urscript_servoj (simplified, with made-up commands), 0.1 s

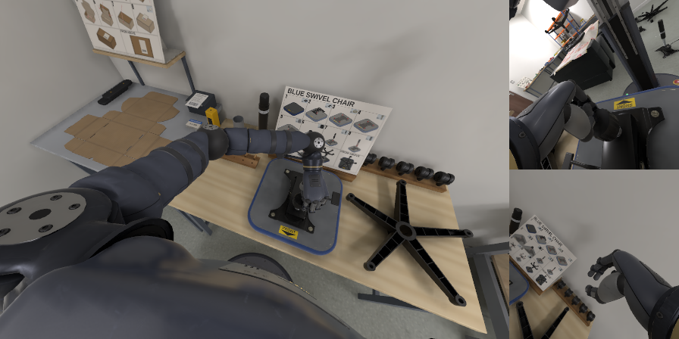R joints 65 86 -36 110 94 -61 6, 509 -386 533, 32 12 -94, 88 32 34, 17, tips 15 31 124, 23 62 125, 6 63 125, -10 40 66, -21 39 60. L joints 64 7 -87 69 116 -87 -100, 377 -62 161, -22 -10 -97, 90 37 -24, 0, tips 21 -44 80, 17 -50 125, 6 -44 74, -10 -40 67, -22 -38 60. Torso joints 730. Base. Head 21 57. Camera 115 24 728, 51 20 -84, 36 -93 0
right: servoj([1.1358, 1.5092, -0.6204, 1.9240, 1.6438, -1.0705, 0.0969])
right: rq_move(211)
right: set_thumb([0.015, 0.031, 0.124])
right: set_index([0.023, 0.062, 0.125])
right: set_middle([0.006, 0.063, 0.125])
right: set_ring([-0.010, 0.040, 0.066])
right: set_little([-0.021, 0.039, 0.060])
left: servoj([1.1087, 0.1259, -1.5119, 1.2049, 2.0275, -1.5229, -1.7486])
left: rq_move(255)
left: set_thumb([0.021, -0.044, 0.080])
left: set_index([0.017, -0.050, 0.125])
left: set_middle([0.006, -0.044, 0.074])
left: set_ring([-0.010, -0.040, 0.067])
left: set_little([-0.022, -0.038, 0.060])
set_torso([0.730])
set_base([0.000, 0.000, 0.0000])
set_head([0.3648, 0.9903])

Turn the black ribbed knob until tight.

right: servoj([1.1355, 1.5074, -0.6210, 1.9217, 1.6422, -1.0710, 0.0957])
right: rq_move(210)
left: servoj([1.0865, 0.2427, -1.4871, 1.3131, 2.0222, -1.4602, -1.6802])
left: set_thumb([0.021, -0.044, 0.081])
left: set_index([0.017, -0.048, 0.124])
left: set_little([-0.023, -0.039, 0.060])
set_base([0.000, 0.000, -0.0002])
set_head([0.3621, 0.9894])
